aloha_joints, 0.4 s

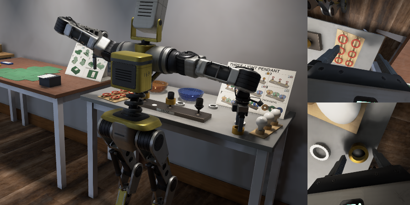R joints 103 103 -123 121 -104 74 -95, 267 -436 40, 0 0 -100, -90 -44 0, 80. L joints 41 121 -48 121 108 -76 7, 250 470 197, 0 0 -100, 0 100 0, 110. Torso joints 402. Base. Camera -1179 -831 599, 81 51 -30, 54 -84 5
[0.716, 2.105, -0.844, 2.117, 1.888, -1.327, 0.126, 1.00, 1.789, 1.796, -2.150, 2.114, -1.808, 1.286, -1.662, 0.72, 0.402, 0.000, 0.000, 0.000]

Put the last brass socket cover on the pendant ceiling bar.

[0.716, 2.105, -0.847, 2.117, 1.887, -1.325, 0.126, 1.00, 1.739, 1.767, -2.169, 2.090, -1.827, 1.213, -1.648, 0.72, 0.403, 0.000, 0.000, 0.000]
